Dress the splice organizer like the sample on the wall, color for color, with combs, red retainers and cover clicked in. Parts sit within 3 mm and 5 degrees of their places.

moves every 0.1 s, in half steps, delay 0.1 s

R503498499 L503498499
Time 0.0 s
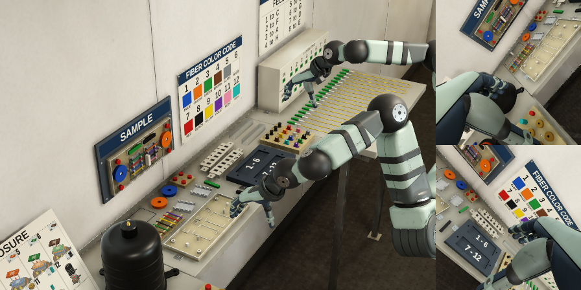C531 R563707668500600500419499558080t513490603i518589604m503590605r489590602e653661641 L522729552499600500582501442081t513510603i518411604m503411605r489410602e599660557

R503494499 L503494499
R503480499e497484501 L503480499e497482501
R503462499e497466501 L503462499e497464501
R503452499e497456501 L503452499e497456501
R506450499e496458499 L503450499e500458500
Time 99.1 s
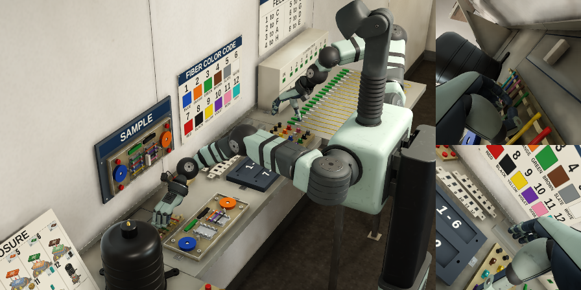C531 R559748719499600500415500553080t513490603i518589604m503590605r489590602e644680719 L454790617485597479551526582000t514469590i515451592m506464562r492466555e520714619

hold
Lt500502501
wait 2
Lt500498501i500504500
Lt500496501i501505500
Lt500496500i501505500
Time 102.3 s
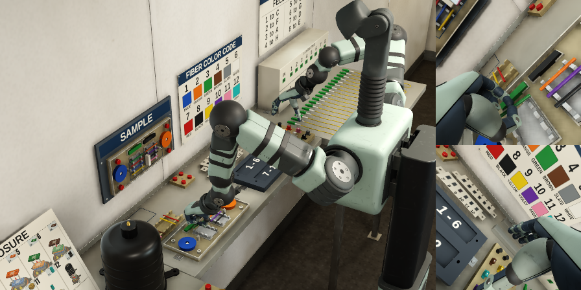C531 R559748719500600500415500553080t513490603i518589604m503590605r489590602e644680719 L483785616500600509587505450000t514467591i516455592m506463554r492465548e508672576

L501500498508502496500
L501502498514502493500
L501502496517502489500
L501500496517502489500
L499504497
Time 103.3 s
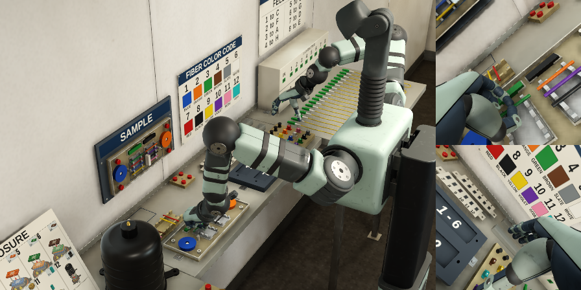C531 R559748719499600500415500553080t513490603i518589604m503590605r489590602e644680719 L483788616508597521586504449000t514467591i516455592m506463554r492465548e504678566

hold
hold
L501500498
hold
Lt500498499i500502499
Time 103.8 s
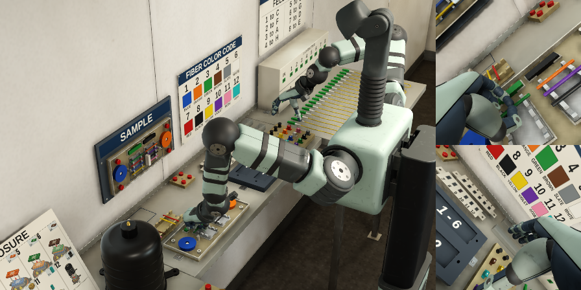C531 R559748719499600500415500553080t513490603i518589604m503590605r489590602e644680719 L483789616508597521586504449000t515467591i516455592m506463554r492465548e503678566

Lt501500500i500501500
Lt500501500i500499500
hold
Lt500502500i500498500
Lt500502500i500497500m500500501r500500501
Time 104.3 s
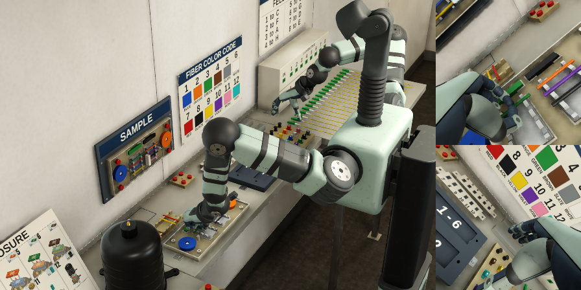C531 R559748719499600500415500553080t513490603i518589604m503590605r489590602e644680719 L483789616508597521586504449000t515468591i516454592m506463554r492465548e503678566

Lt500502500i500497500m500501504r500501504
Li500498499m500501506r500501505
Lt500501499m499500505r500501505
Lm499500504r500500504
L501492498500502500500
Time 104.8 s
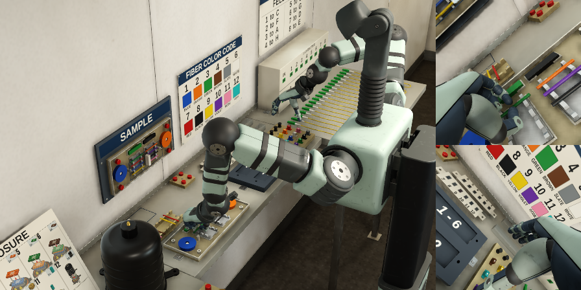C531 R559748719500600500415500553080t513490603i518589604m503590605r489590602e644680719 L483789616508597521586504449000t515470591i516451592m505463560r492466554e503678566

L501478498500504500500m500500502
L493474503501514503500
L481478511498534506500
L470486516499552509500
L465492520498564511500
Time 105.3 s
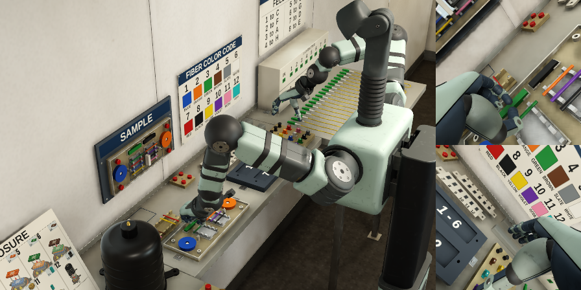C531 R560748719499600500415500553080t513490603i518589604m503590605r489590602e644680719 L479784618509598518571507430001t515470590i516451592m505464562r492466555e504676563

L465496520498570511500
L467498521498572511500
L470498521498574511500
L472498520498572511500
L471500519498572511500
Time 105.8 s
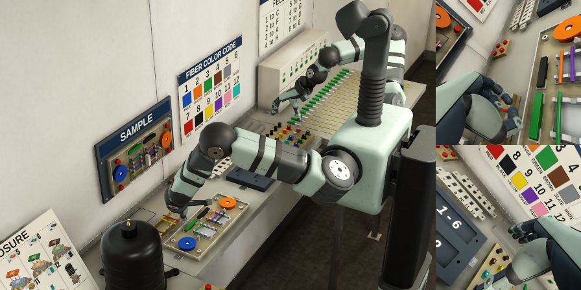C531 R559748719499600500415500553080t513490603i518589604m503590605r489590602e644680719 L470783624507599509511508401001t515470590i516451592m505464562r492466555e501684569

L470502521498572511500
L470502521498568511500
L472504517499558509500
L477508513498544506500
L486512507498530506500
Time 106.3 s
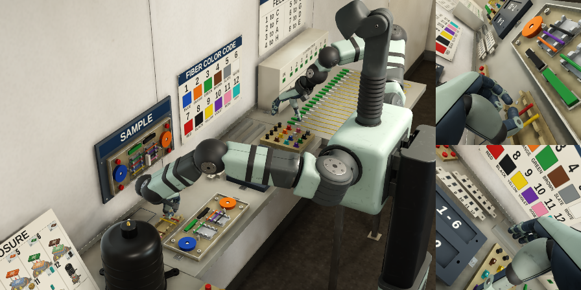C531 R559748719500600500415500553080t513490603i518589604m503590605r489590602e644680719 L462785629503600504454505411001t515470590i516451592m505464562r492466555e497703577

L494510501499516504500
L500506500
L501504498
hold
hold
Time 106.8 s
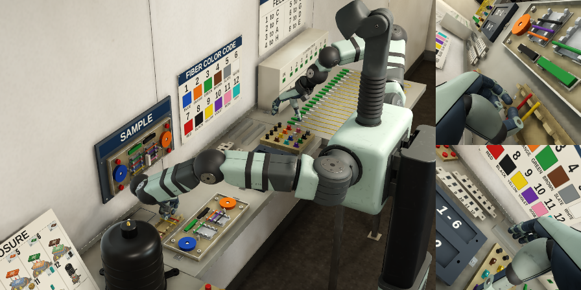C531 R559748719499600500415500553080t513490603i518589604m503590605r489590602e644680719 L460787630501600503448503415001t515470590i516451592m505464562r492466555e497708578

hold
hold
hold
L506496499
hold
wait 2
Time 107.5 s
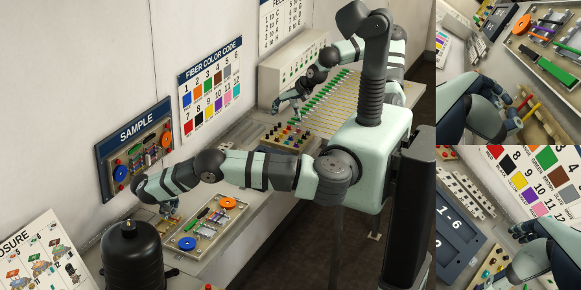C531 R559748719499600500415500553080t513490603i518589604m503590605r489590602e644680719 L461787630501600503448504414001t515470590i516451592m505464562r492466555e497707578

L504506498
L501510498
L501512498
L501508498
L504506498
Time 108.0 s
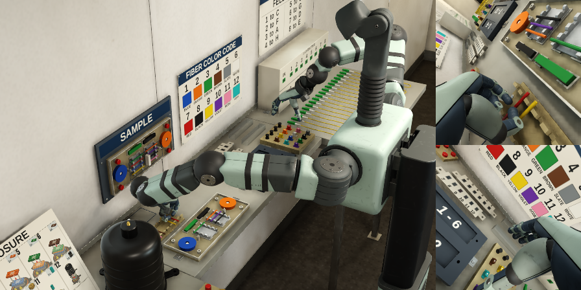C531 R559748719500600500415500553080t513490603i518589604m503590605r489590602e644680719 L461789630501600503448503414001t515470590i516451592m505464562r492466555e497710578

L504504498
hold
hold
Lt500500501
hold
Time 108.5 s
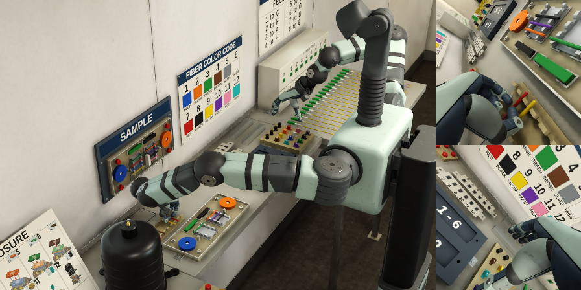C531 R559748719499600500415500553080t513490603i518589604m503590605r489590602e644680719 L461790630501600503448503414000t515470590i516451592m505464562r492466555e497710578

Li500502500
Lt500497501i500505500
Lt500496501
Li501505500
Lt500500499i500501499
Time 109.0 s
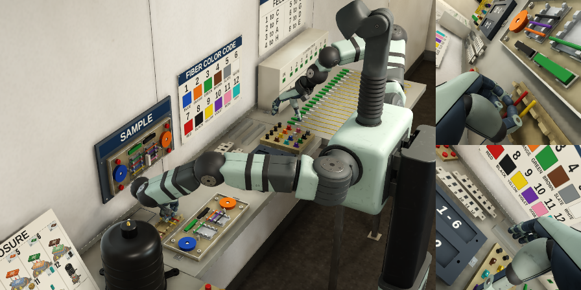C531 R559748719499600500415500553080t513490603i518589604m503590605r489590602e644680719 L461790630501600503448503414000t515467591i516454592m505464562r492466555e497710578

L503500499t501498498i501503497m500500498r500500498
L504494498m500500497
L505482496500492500500t501496498i501504498r500500497
L512470493500480500500t500496498m500500497
L526470486502460501500m500500497r500500498
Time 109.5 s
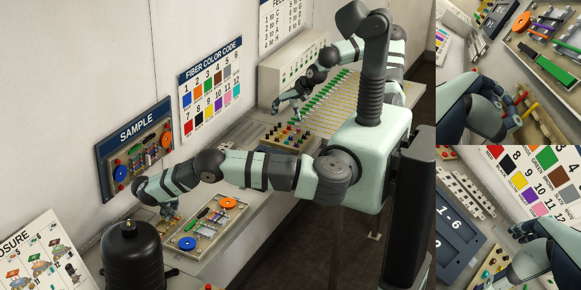C531 R559748719500600500415500553080t513490603i518589604m503590605r489590602e644680719 L461787630501600503454503411000t515468590i516455591m505463559r492466552e497703578

L537478477502442501500r500500498
L539486473501434498500m500500497r500500498
L539494473501432498500
L537498474500430500500r499500498
L537498477500432500500
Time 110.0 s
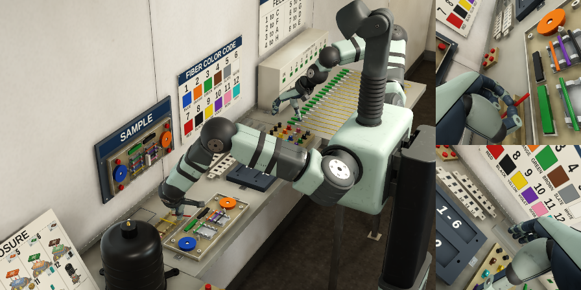C531 R559748719500600500415500553080t513490603i518589604m503590605r489590602e644680719 L471783624499600505513505401000t515468590i516455592m505463555r492466550e503680574

L536498478500432500500
L536500478500432500500t501496498m500499499r500499499
L537500477500432500500
L539500478500432500500
L537500477500438500500
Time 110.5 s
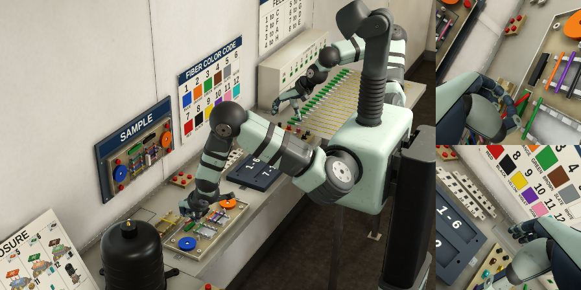C531 R559748719500600500415500553080t513490603i518589604m503590605r489590602e644680719 L481784617497600504570505429000t515468590i516455592m505462554r491465548e509671577

L533500479500450500500
L525502483500464500500
L518506488500478500500
L508508491500488500500
L502506497
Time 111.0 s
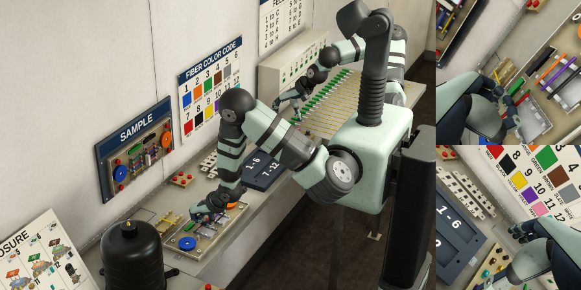C531 R559748719499600500415500553080t513490603i518589604m503590605r489590602e644680719 L487785614496600503588505452000t515468590i516455592m505462554r491465548e513669586

hold
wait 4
L499500497
hold
hold
L501500498
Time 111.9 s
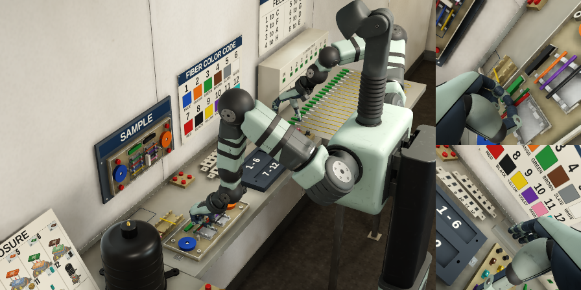C531 R559748719499600500415500553080t513490603i518589604m503590605r489590602e644680719 L486785614496600503588505453000t515468590i516455592m505462554r491465548e513670587

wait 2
L501504498
L501510498
L501512498
L501510498
L501508498
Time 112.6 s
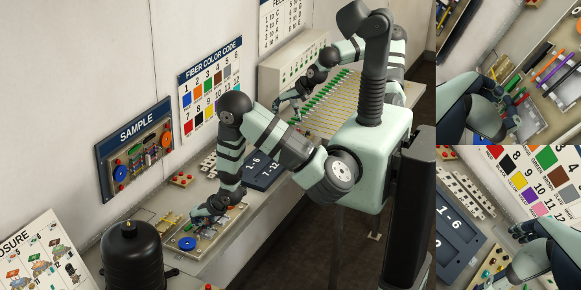C531 R559748719499600500415500553080t513490603i518589604m503590605r489590602e644680719 L486788614496600503588505453000t515468590i516455592m505462554r491465548e512672588

L502506497
hold
L501500496500498500500
hold
hold
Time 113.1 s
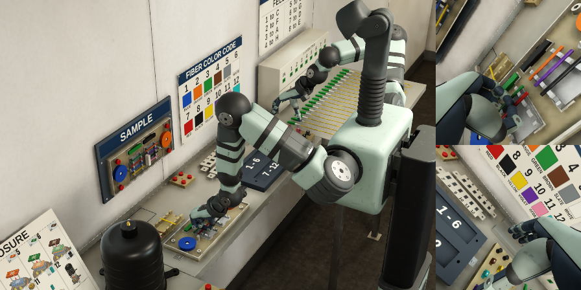C531 R559748719499600500415500553080t513490603i518589604m503590605r489590602e644680719 L486788614496600503588505454000t515468590i516455592m505462554r491465548e511673588

Li500503499
Lt500499499i500501499
Lt500501500i500499500
hold
L501498498t500502500i500499500
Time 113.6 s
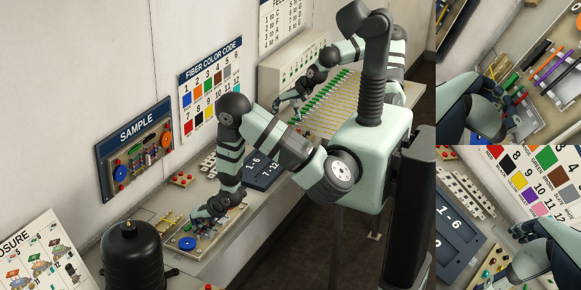C531 R559748719499600500415500553080t513490603i518589604m503590605r489590602e644680719 L486788614496600503588505453000t515468590i516454592m505462554r491465548e511673588

Lt500502500i500497500m500500502r500501502
Lm500501503r500501503
Li499498500m500500505r500501504
Li499499500m500500505r500501504
L499488497m500500505r500500504
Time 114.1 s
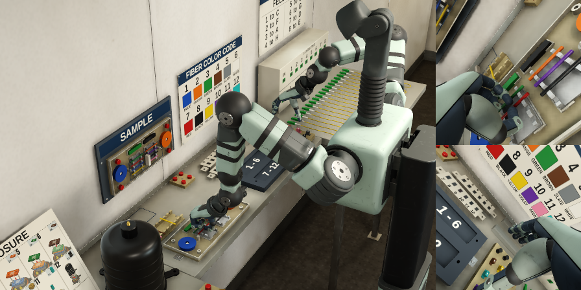C531 R559748719499600500415500553080t513490603i518589604m503590605r489590602e644680719 L486788614496600503588505453000t515470590i516451592m505463559r491466552e511672588

L495476497500496500500m500500502r500500503
L478476493500478500500m500500502
L459482490500460500500m500500501
L446490488500444500500
L439494486500436500500
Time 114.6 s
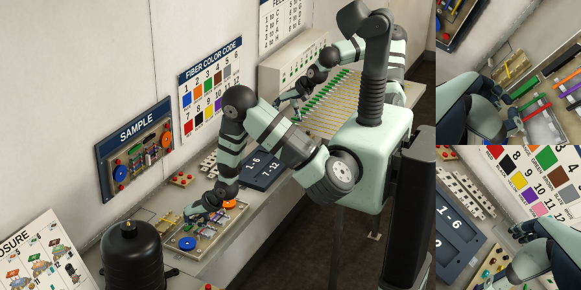C531 R560748719499600500415500553080t513490603i518589604m503590605r489590602e644680719 L478784613496600502598504478001t515470590i515451592m505463562r491466555e516669593

L441498487500430500500
L444498487502428501500
L447498486501430503500
L447500486500430500500
L445502485500430500500
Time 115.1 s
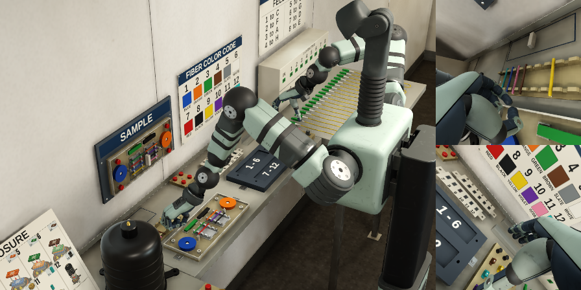C531 R559748719499600500415500553080t513490603i518589604m503590605r489590602e644680719 L463783610496600500590504543001t515470590i515451592m505463562r491466555e515677601

L442502486500432500500
L447504486500438500500
L451506487500448500500
L463510490500464500500
L477514495500478500500
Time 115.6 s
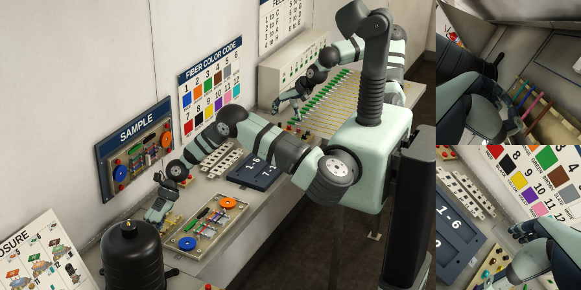C531 R559748719499600500415500553080t513490603i518589604m503590605r489590602e644680719 L449785607497600498557503582001t515470590i515451592m505463562r491466555e511693605

L489510495500490500500
L498506496
hold
hold
hold
L499504497
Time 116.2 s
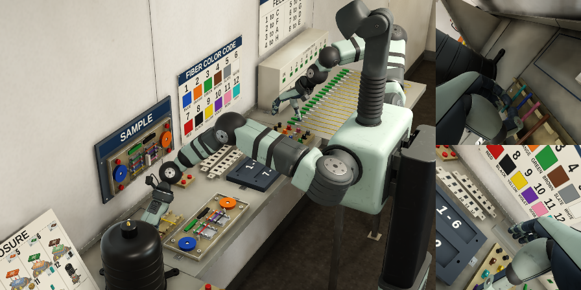C531 R559748719499600500415500553080t513490603i518589604m503590605r489590602e644680719 L447787606497600498553503585001t515470590i515451592m505463562r491466555e510696606

L499510497
L502512497
L502510497
L502508497
hold
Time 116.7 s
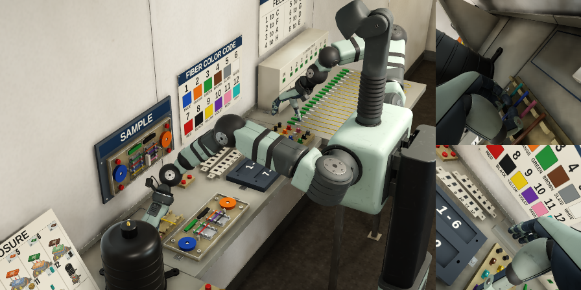C531 R559748719499600500415500553080t513490603i518589604m503590605r489590602e644680719 L447790606497600498553503585000t515470590i515451592m505463562r491466555e510699606

L501504498t500500501
Lt500501501
hold
hold
Lt500502502
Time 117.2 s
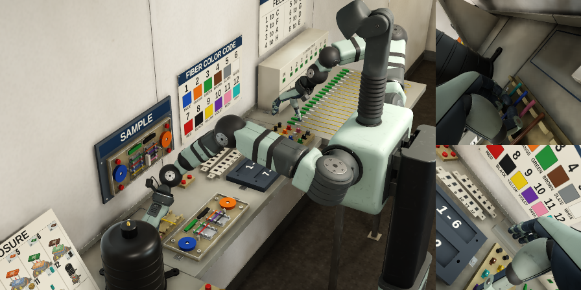C531 R560748719499600500415500553080t513490603i518589604m503590605r489590602e644680719 L447790606497600498553503585000t515469590i515451592m505463562r491466555e510699606

hold
Lt500498501i500503500
Lt500496500i501505500
hold
Lt500497501i501505500
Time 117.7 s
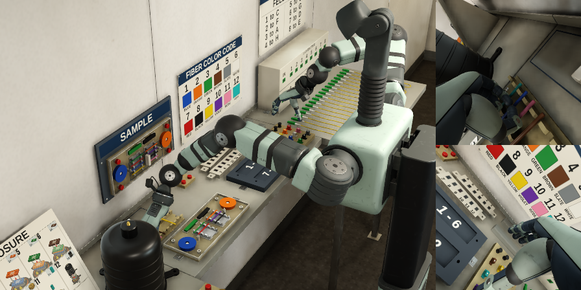C531 R559748719499600500415500553080t513490603i518589604m503590605r489590602e644680719 L447790606497600498553503585000t515467590i516454592m505463562r491466555e510699606

L502500497t500500499i500502499
L502498497t500497498i500504497m500500498r500500498
L507488497500504500500t501497497m500500497
L516472498500516500500t501495498i501504498r500500497
L535466502500534500500m500500497
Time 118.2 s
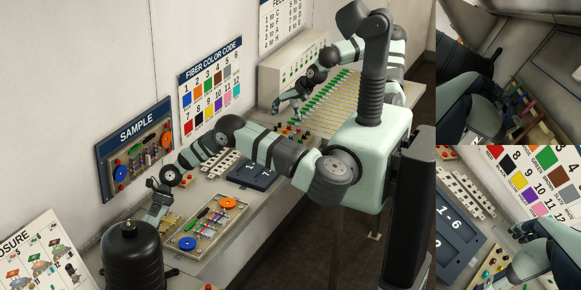C531 R559748719500600500415500553080t513490603i518589604m503590605r489590602e644680719 L448788606497600498555503583000t514468590i516455592m505463560r491466553e510694605

L559474505500554500500
L572486507500568500500m500500497r500500498
L573494505500574500500
L567498504500576500500
L564500504501576498500m500500498r500499498
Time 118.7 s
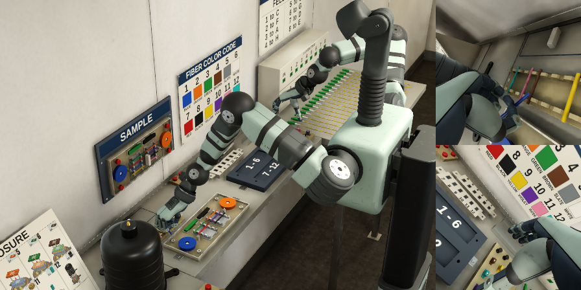C531 R560748719499600500415500553080t513490603i518589604m503590605r489590602e644680719 L464783609496600499592504540000t514467591i516454592m505463556r491466551e516675600

L566500505501576498500
L568500506502576501500
L568500506502572501500
L563500506500562500500
L553502504500548500500
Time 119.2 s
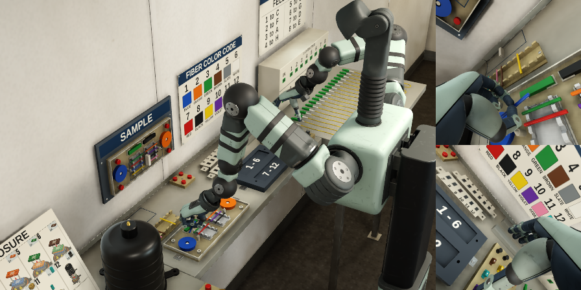C531 R559748719499600500415500553080t513490603i518589604m503590605r489590602e644680719 L482783611495600502596505472000t514467591i516454592m505463555r491465549e515668590

L538506504500532500500
L523508501500518500500
L513508499501508498500
hold
hold
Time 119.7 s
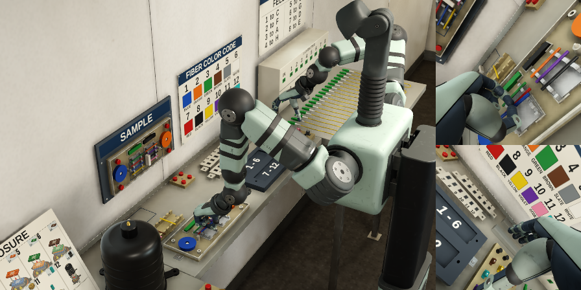C531 R559748719499600500415500553080t513490603i518589604m503590605r489590602e644680719 L490785612496600503588505453000t514467591i516454592m505463555r491465549e513669585

L499500497
hold
hold
L501504498500498500500
L503510499500496500500
L503512499
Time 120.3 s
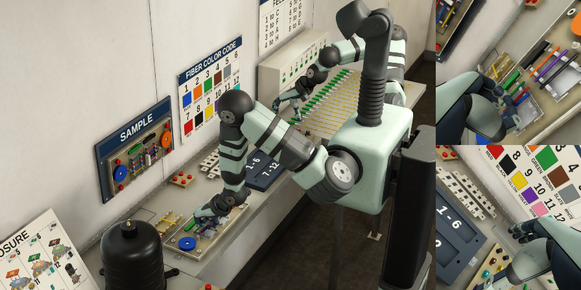C531 R559748719499600500415500553080t513490603i518589604m503590605r489590602e644680719 L490786612496600503589505454000t514467591i516454592m505463555r491465549e512670587

L501510498
L499506497
L499504497
hold
L502502497
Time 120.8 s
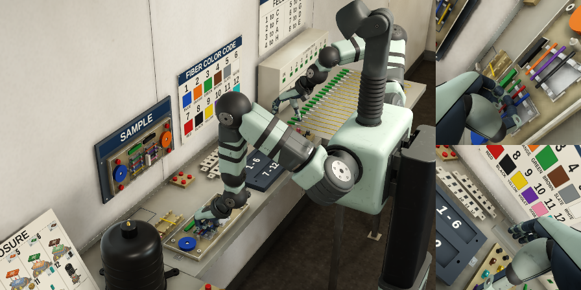C531 R559748719500600500415500553080t513490603i518589604m503590605r489590602e644680719 L489788612496600503589505454000t514467591i516454592m505463555r491465549e511672587

hold
hold
L501498498t501496498i500503498r500499499
Lt500499499i500501499r500500499
Lt500501500i500499500r500501500
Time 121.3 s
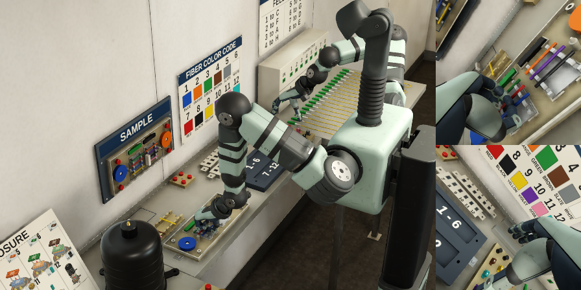C531 R559748719499600500415500553080t513490603i518589604m503590605r489590602e644680719 L490788612496600503589505454000t514467591i516454592m505463555r491464548e511672587

Lr500501501
Lt500502500i500499500r500500501
Lt500503500i499497500m500500503r500500502
Lt500502500m500500505r500501504
Lm500500505r500501505
